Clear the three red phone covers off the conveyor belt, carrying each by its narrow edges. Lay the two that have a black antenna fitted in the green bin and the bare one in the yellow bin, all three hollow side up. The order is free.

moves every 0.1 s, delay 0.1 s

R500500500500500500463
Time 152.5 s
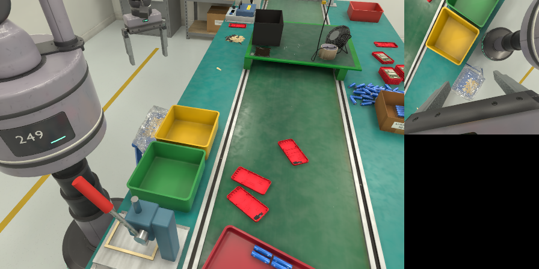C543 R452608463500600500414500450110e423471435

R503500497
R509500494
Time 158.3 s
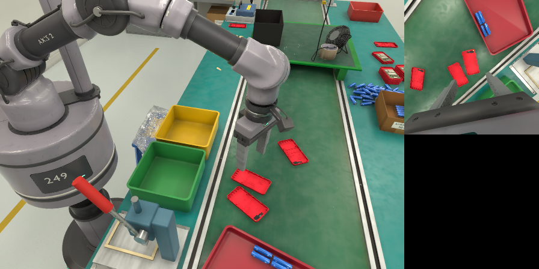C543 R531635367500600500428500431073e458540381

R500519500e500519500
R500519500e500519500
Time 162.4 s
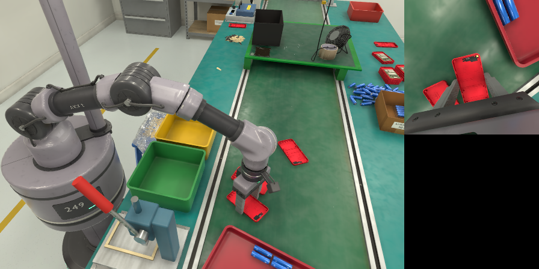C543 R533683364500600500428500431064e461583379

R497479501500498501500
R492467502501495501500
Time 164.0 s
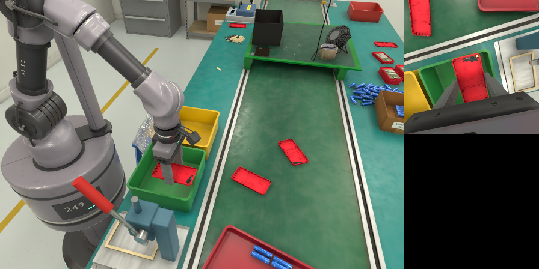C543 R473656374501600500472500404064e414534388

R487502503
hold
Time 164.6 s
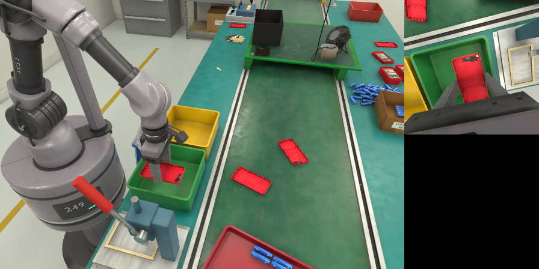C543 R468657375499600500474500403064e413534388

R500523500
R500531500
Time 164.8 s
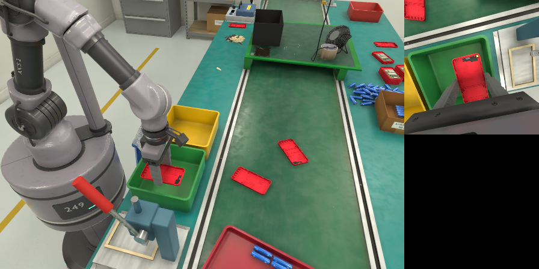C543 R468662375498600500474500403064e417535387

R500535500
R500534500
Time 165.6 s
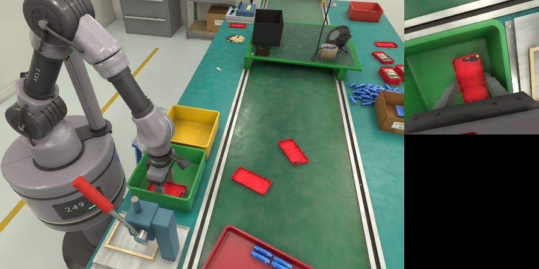C543 R468681375499600500474500403064e431544384

hold
R500500500
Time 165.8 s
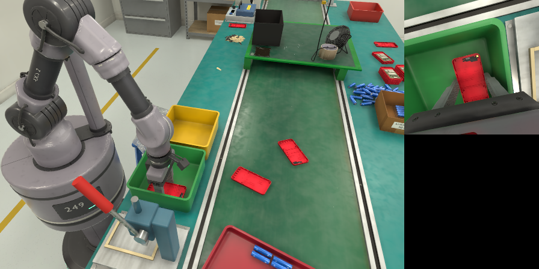C543 R468681375499600500474500403064e430543384

R500500500500501500510
R500500500500501500505
hold
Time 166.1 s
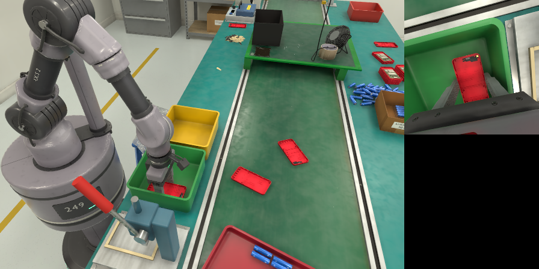C543 R468681375499600500473500404064e430543384

hold
hold
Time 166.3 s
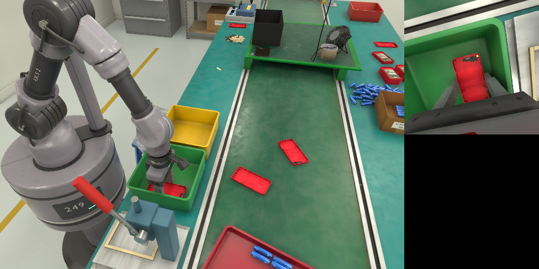C543 R468681375499600500473500404069e430543384

hold
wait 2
R500493500
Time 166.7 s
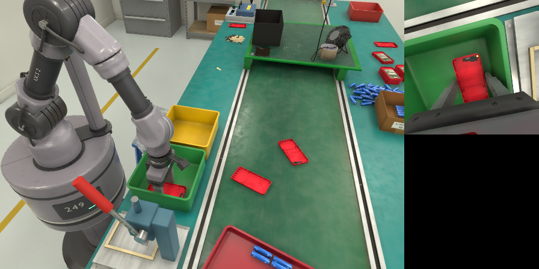C543 R468681375499600500474500404069e430543384

R500484500
R500472500
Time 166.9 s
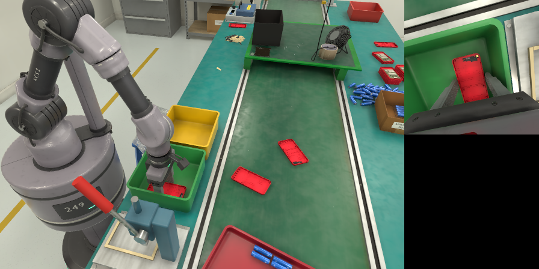C543 R468678375499600500474500404069e428542385

R502461500
R506456501
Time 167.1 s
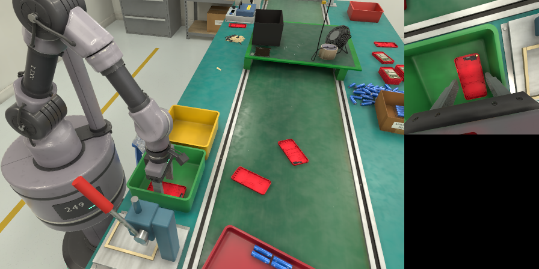C543 R468671375500600500473500404069e421538386

R514458503500502501514
R530471506500504501500
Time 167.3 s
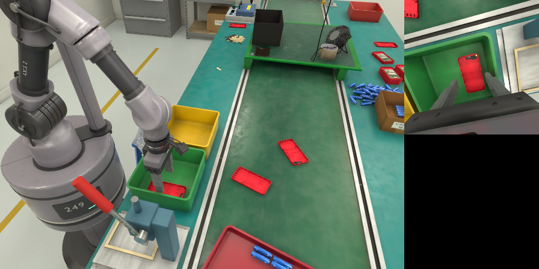C543 R471659376500600500472500404069e416535388

R544485508500505501500
R550495509501506501500
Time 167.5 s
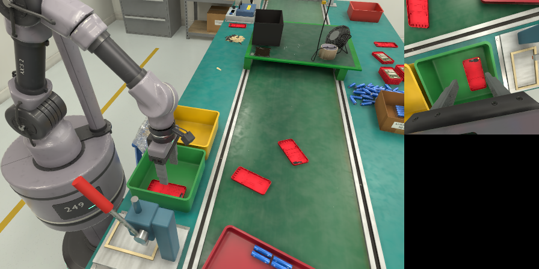C543 R481655377499600500469499405069e420537388

R551500510501507500500
R551504510500507499500
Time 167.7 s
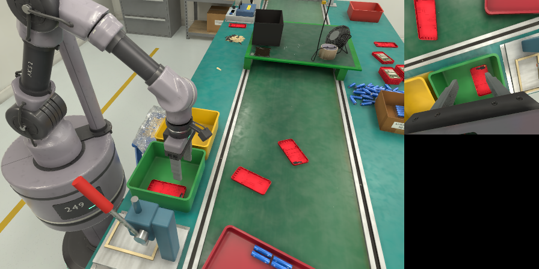C543 R489655379498600500465500406069e428542389

R551507510500508499500
R551509510500508498500
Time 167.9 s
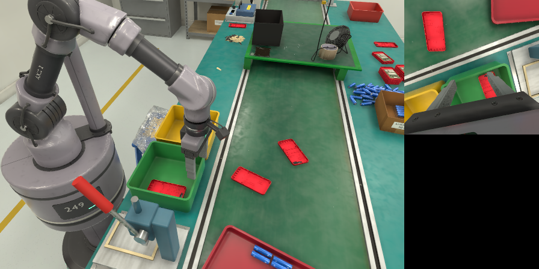C543 R503656382498600500458499409083e436547389

R550512509500507498500
R550515509500507498500
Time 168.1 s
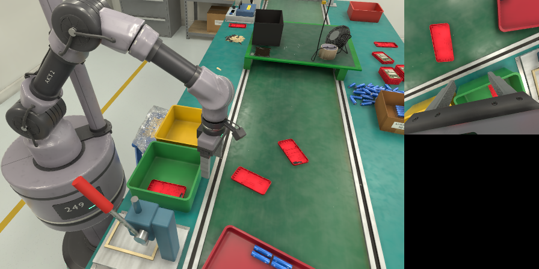C543 R511658383498600500454499411083e444555390

R549517509500507498500
R544518509500506498500
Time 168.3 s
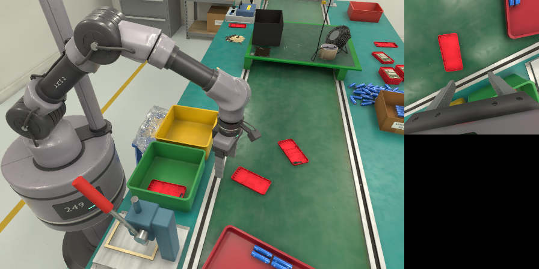C543 R522661385498600500449499414083e452564391

R538519507500504498500
R527516505501503498500
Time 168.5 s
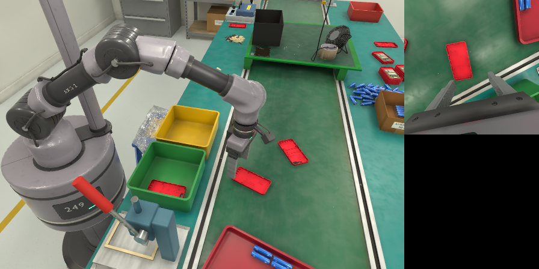C543 R531665387498600500446499416083e458573391

R517511502
R508505501
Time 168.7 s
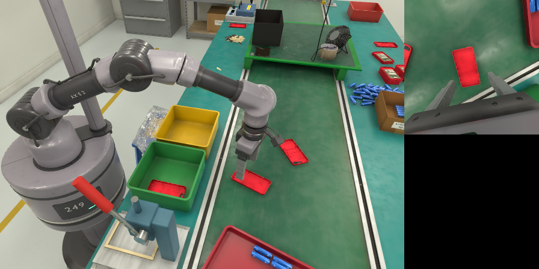C543 R536668388499600500444499417083e461579391

hold
hold
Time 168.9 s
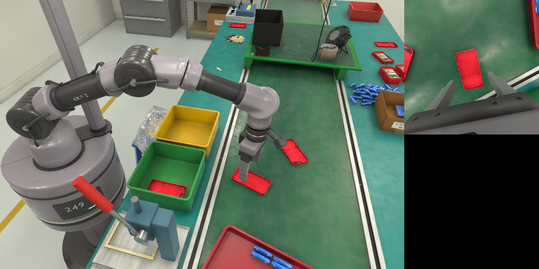C543 R537669388499600500444500417083e461579391

hold
R503504499
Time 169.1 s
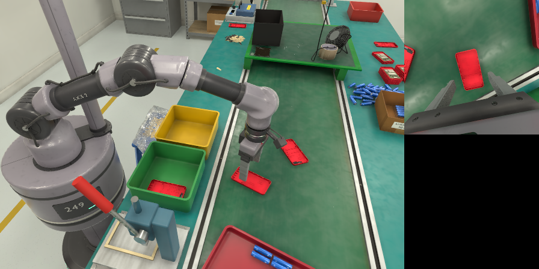C543 R537669388500600500444500417083e461579391

R504509498
R505517497
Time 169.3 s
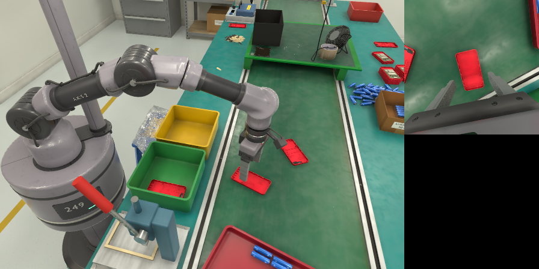C543 R538671388499600500444500417083e462581391

R505523497
R503524498
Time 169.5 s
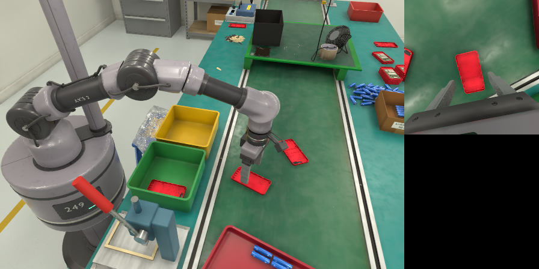C543 R539674387499600501444500417083e463585391

R502520499
R501513499
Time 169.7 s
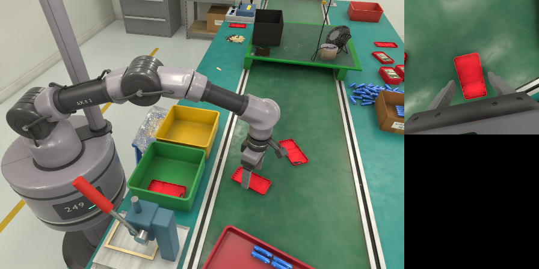C543 R539680387499600500444500417083e464587391

R500508500
R500503500
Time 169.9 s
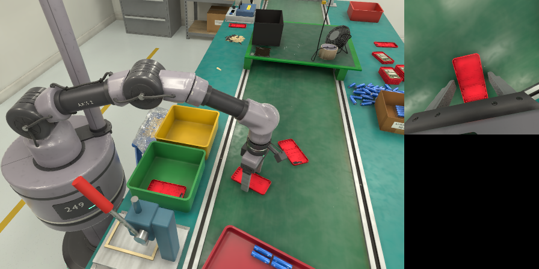C543 R539682386499600500444500417083e464588390

hold
hold
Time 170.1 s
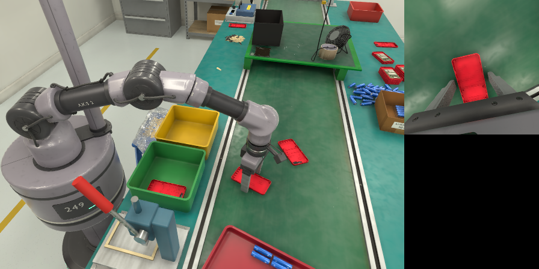C543 R539683386500600500444500417083e464588390

R500500500
R500500500500500500460
R500500500500500500460
R500500500500500500460
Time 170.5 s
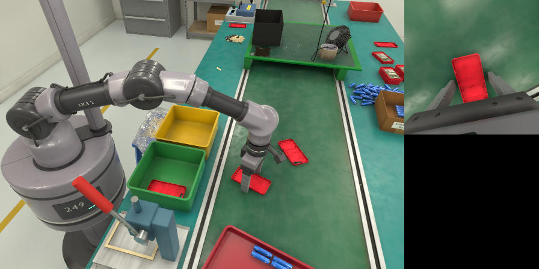C543 R539683386500600501444500417082e464588390

R500500500500500500460
R500500500500500500490
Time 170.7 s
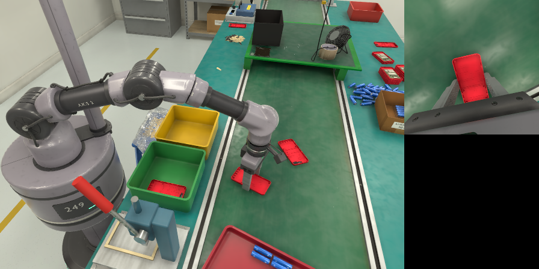C543 R539683386500600501444500417064e464588390

R500500500500500500490
R500499500500500500490
R500493500
R499484501
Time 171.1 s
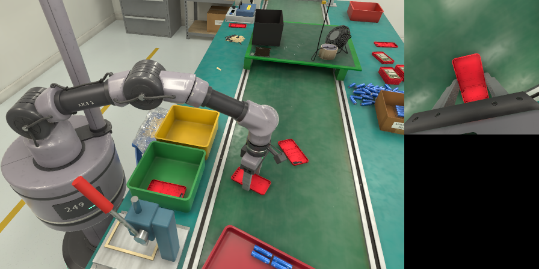C543 R540681386500600500444500417064e464587390

R495472504500498500500
R489462508500496501500
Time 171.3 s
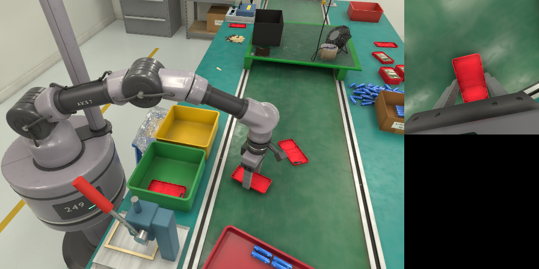C543 R539678387500600500445500417064e463583391

R480460515500495501500
R473463521500494501500
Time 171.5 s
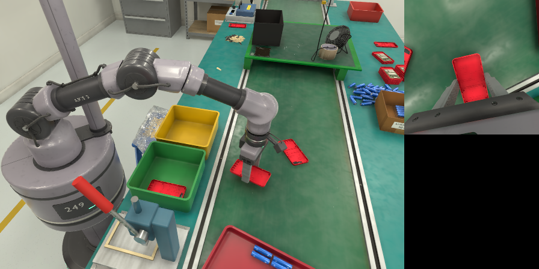C543 R535667390501600500449501414064e458574393

R466470526500494501500
R462478528500494502500
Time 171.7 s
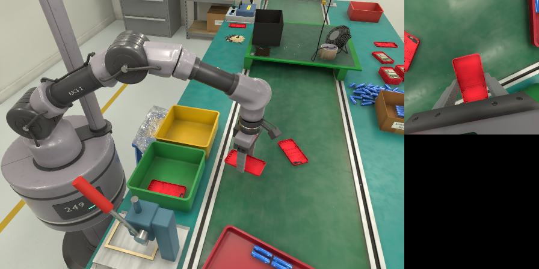C543 R530661394501600500452501412064e452564395

R460485530500493502500
R458491532500493502500
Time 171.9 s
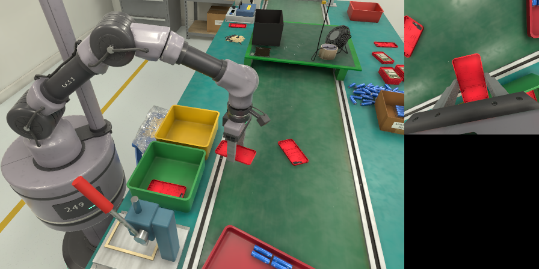C543 R519656402501600500457500410064e446556398

R457495532500493502500
R458498532500493501500
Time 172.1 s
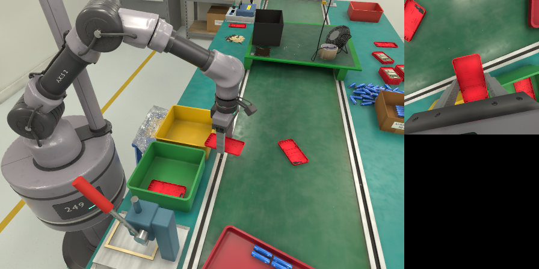C543 R512655407501600500461500408064e439550402

R458500532501493501500
R458502532501493502500
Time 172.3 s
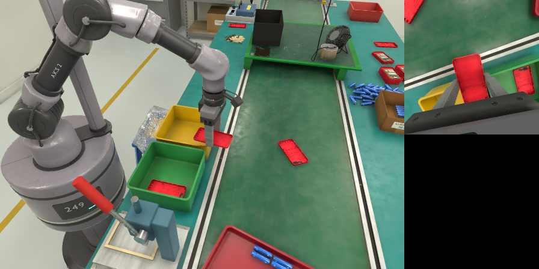C543 R503655415501600499466500406064e433545404

R461503530500494502500
R466503526500496501500
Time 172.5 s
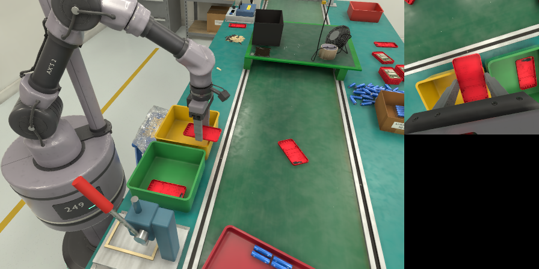C543 R494656421500600500471500404064e428542407

R475503519501497501500
R484502512
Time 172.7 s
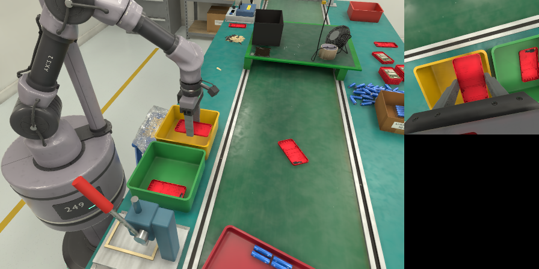C543 R487656427501600499474499404064e425540409

R493502506
hold
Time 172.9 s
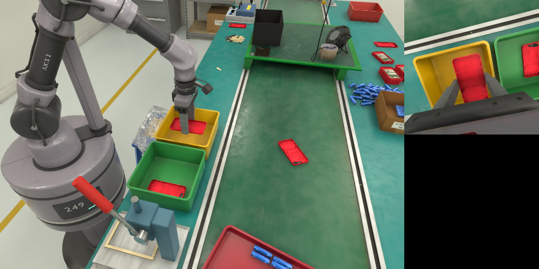C543 R485657429500600500474500403064e424540409

R500500500
hold
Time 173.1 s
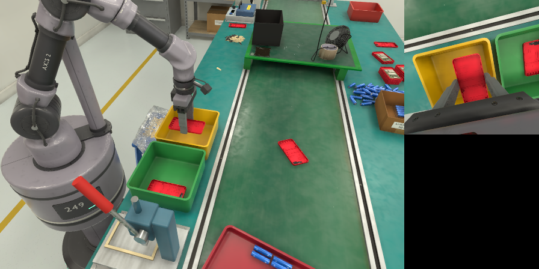C543 R484657429500600500474500403064e424540409

R500500500
R500505500
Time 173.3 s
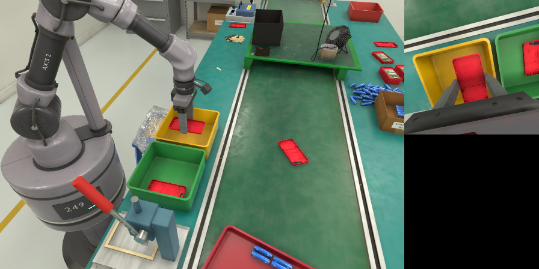C543 R484657429500600500474500403064e424540409

R500512501
R500522501
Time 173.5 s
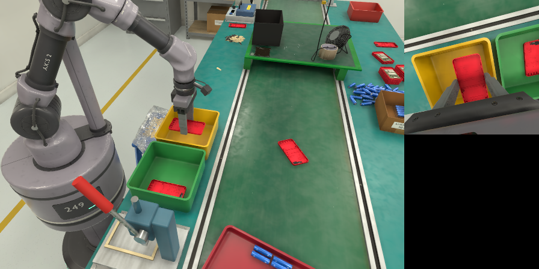C543 R484659429499600500474500403064e426541410

R500531500
R500534500
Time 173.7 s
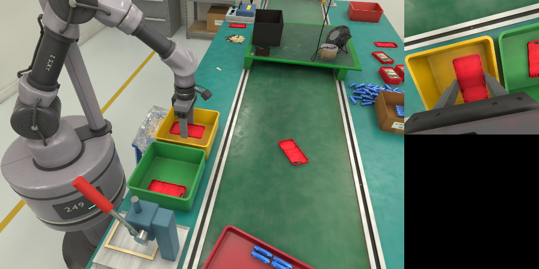C543 R484668429499600500474500403064e430544411

R500533500
R500528500
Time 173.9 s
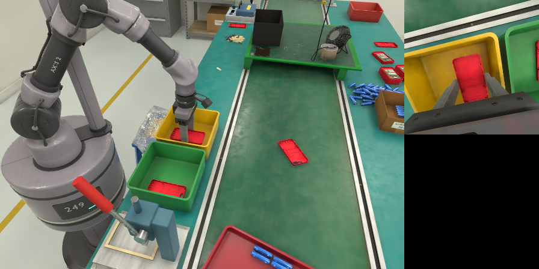C543 R484675429499600500474500403064e434547412

R500521500
R500514500
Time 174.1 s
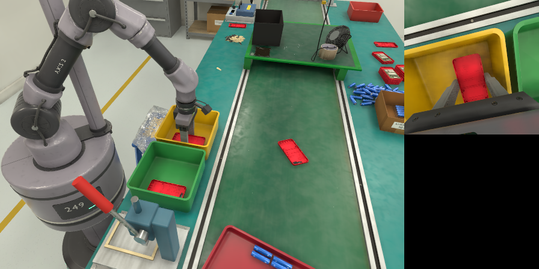C543 R484679429499600500474500403064e436549413

R500508500
R500504500
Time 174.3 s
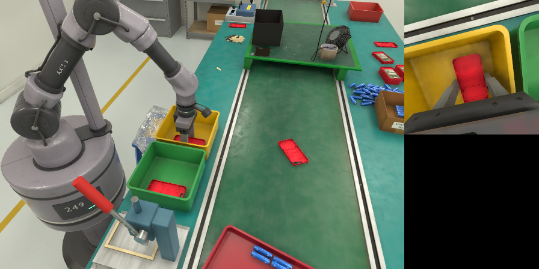C543 R485681429499600500474500403064e437550413

hold
hold
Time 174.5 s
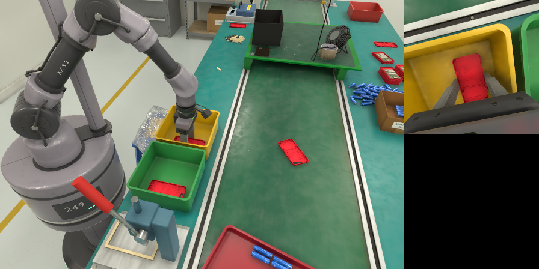C543 R484681429500600500474500403064e438550413

hold
R500500500500499500510
R500500500500499500505
hold
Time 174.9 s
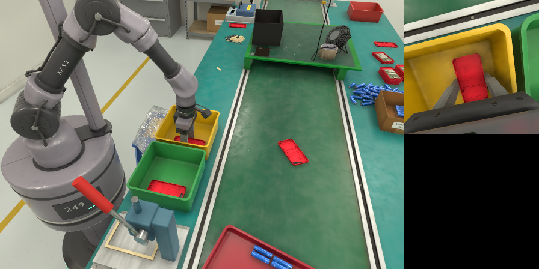C543 R484681429500600500475500403064e438550413

hold
hold
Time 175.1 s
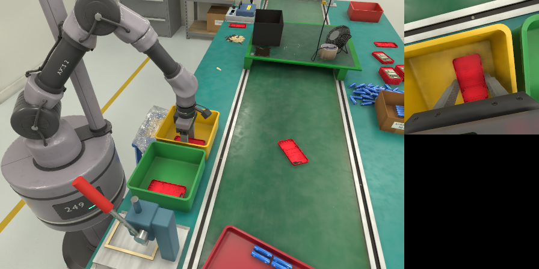C543 R484681429500600500475500403071e438550413

hold
hold
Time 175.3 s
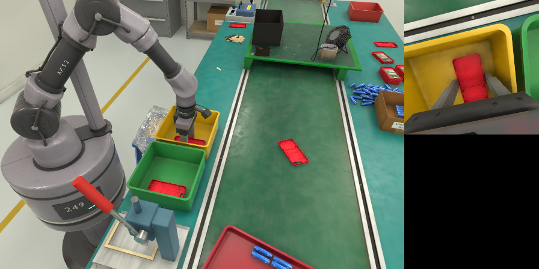C543 R484681429500600500475500403069e438550413

hold
R500492500
R500482500
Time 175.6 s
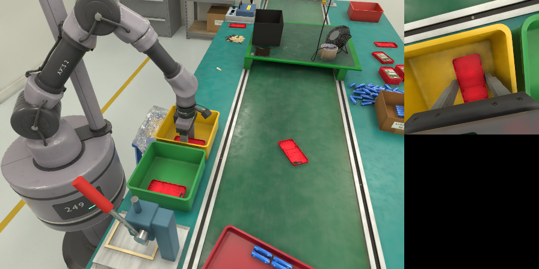C543 R484678429500600500475500403069e437550413

R500469500
R502459500
